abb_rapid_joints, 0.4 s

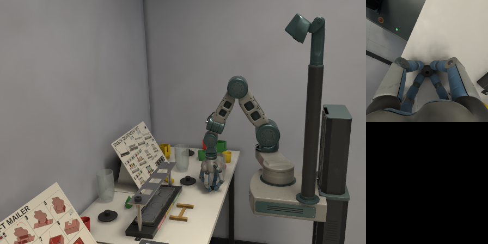R joints 69 -77 25 136 0 19 22, 390 -119 19, 0 0 -100, 97 -24 0, 29, tips 0 -23 158, 24 0 158, 0 24 157, -22 0 158. Torso joints 583. Base. Camera 28 1516 851, 28 -92 -28, -96 -28 -4
MoveAbsJ [68.6,-76.5,24.5,135.9,0.2,19.4,21.6], vmax, fine, tool0;
g_MoveTo 28.6;
Set_thumb [0.0,-23.5,157.7];
Set_index [23.6,0.0,157.7];
Set_middle [0.0,24.1,157.3];
Set_ring [-22.1,0.0,157.7];
Set_torso [582.9];
Set_base [0.0,0.0,0.0];

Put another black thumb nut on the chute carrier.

g_MoveTo 9.2;
Set_thumb [0.0,-12.5,153.5];
Set_index [9.1,0.0,151.3];
Set_middle [0.0,10.6,151.9];
Set_ring [-7.5,0.0,151.4];
